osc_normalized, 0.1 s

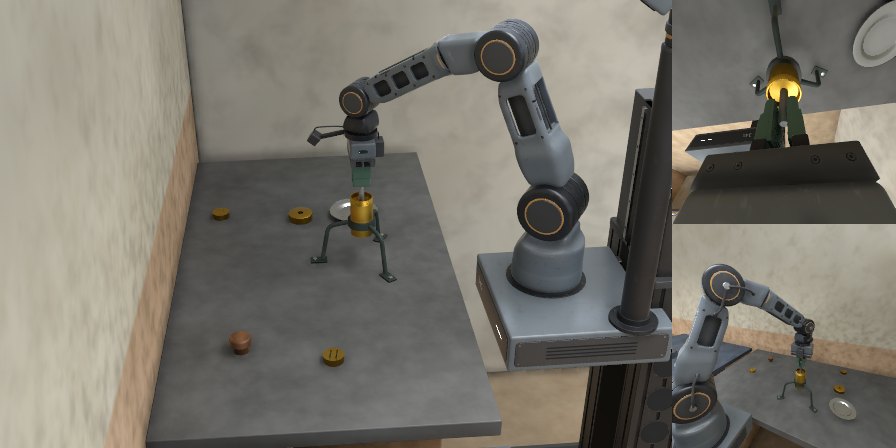R 412 -234 203, 1 0 -100, 0 -100 0, 11. Base. Camera 558 1493 1069, -4 -87 -49, -100 7 -3

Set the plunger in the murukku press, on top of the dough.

[0.000, 0.000, 0.000, 0.000, 0.000, 0.000, -0.09, 0.000, 0.000, 0.000]
